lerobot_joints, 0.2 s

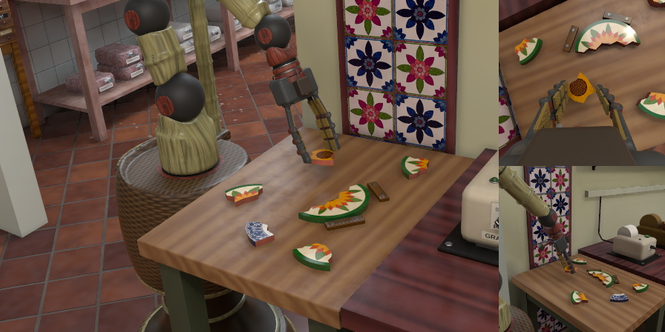R joints 0 -17 16 134 -11 25 32, 442 -24 68, 39 -8 -92, -38 -92 -8, 61. Torso joints 42. Camera 1159 -1256 740, -54 72 -44, 83 55 -11
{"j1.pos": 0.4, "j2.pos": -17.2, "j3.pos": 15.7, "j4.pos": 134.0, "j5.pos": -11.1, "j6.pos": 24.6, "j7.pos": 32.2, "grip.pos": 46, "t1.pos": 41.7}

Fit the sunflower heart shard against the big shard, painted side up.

{"j1.pos": 0.6, "j2.pos": -15.9, "j3.pos": 17.0, "j4.pos": 131.3, "j5.pos": -19.2, "j6.pos": 26.7, "j7.pos": 48.4, "grip.pos": 42, "t1.pos": 41.7}
